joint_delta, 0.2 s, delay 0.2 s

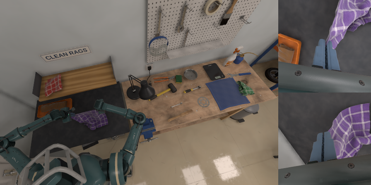R joints 83 31 -75 100 -106 88 -28, 514 -73 191, 30 16 -94, -95 -7 -31, 2. L joints 116 45 -114 111 89 -66 -17, 489 174 191, 32 -7 -95, -94 -14 -30, 2. Torso joints 475. Base. Camera 59 -371 1218, 47 -3 -88, -14 -99 -4

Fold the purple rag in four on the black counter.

R480477479440450451472498 L456476489446450537491498 B500500500
